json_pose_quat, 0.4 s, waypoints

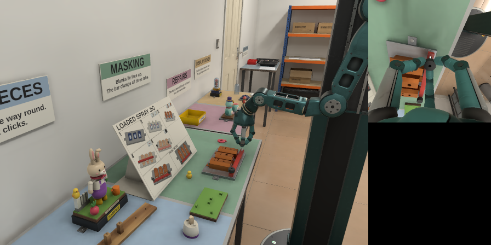R 26 -399 69, 0 0 -100, 30 95 0, 21, tips 0 -19 152, 17 10 152, -16 9 152. Base. Camera 1179 -212 601, -86 -36 -36, -39 92 0
{"arm": {"position": [0.026, -0.399, 0.069], "rotation": [0.000, 0.153, 0.988, 0.002], "gripper": 0.021, "thumb": [0.000, -0.019, 0.152], "index": [0.017, 0.010, 0.152], "middle": [-0.016, 0.009, 0.152]}, "base": [0.000, 0.000, 0.000]}

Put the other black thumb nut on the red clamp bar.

{"arm": {"position": [0.026, -0.398, 0.063], "rotation": [-0.002, 0.153, 0.988, -0.002], "gripper": 0.007, "thumb": [0.000, -0.012, 0.149], "index": [0.009, 0.002, 0.147], "middle": [-0.007, 0.003, 0.147]}}
